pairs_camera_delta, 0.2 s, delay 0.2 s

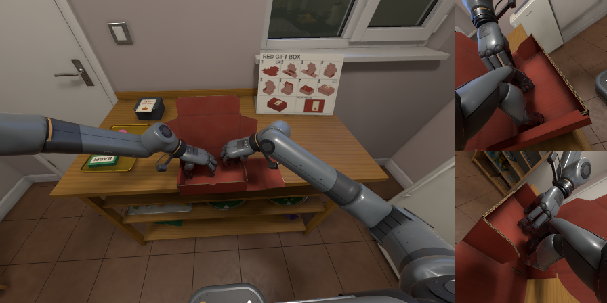R 19 41 667, -14 45 88, -99 -9 -11, 16, tips 17 30 124, 25 63 125, 6 63 125, -14 62 120. L -101 86 655, 0 68 74, -98 14 -12, 62, tips 17 -7 124, 27 -85 125, 6 -86 124, -16 -86 121. Base. Head -4 47. Camera 1405, 0 -68 -73

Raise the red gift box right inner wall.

R: position x=+10 y=-13 z=-35 rotation rx=-7.6 ry=-1.1 rz=+0.0 grip=+1 thumb thumb_x=+0 thumb_y=+0 thumb_z=+0 index index_x=+0 index_y=-1 index_z=+0 middle middle_x=+0 middle_y=+0 middle_z=+0 ring ring_x=+0 ring_y=+3 ring_z=+1 | L: position x=-2 y=+13 z=+10 rotation rx=-0.5 ry=+0.6 rz=-0.1 grip=-16 thumb thumb_x=+0 thumb_y=-7 thumb_z=+0 index index_x=+0 index_y=+4 index_z=+0 middle middle_x=+0 middle_y=+2 middle_z=+0 ring ring_x=+0 ring_y=+0 ring_z=+0 | base forward=+0 left=+0 turn_left=+0.0
